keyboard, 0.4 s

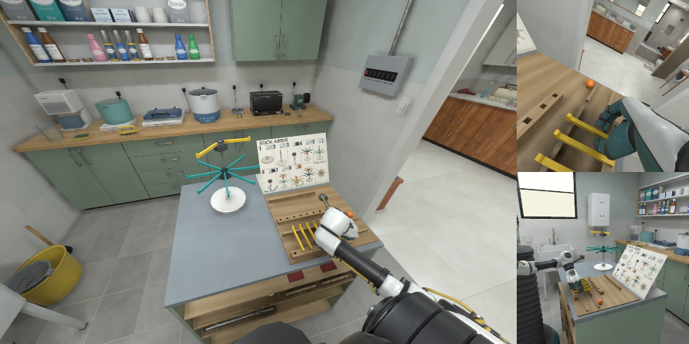R 332 644 431, -6 97 23, 97 0 24, 17, tips 15 31 125, 24 62 125, 7 63 125, -10 41 66, -22 39 59. Base. Camera 692, 0 60 80, 100 0 0

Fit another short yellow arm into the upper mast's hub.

> f1
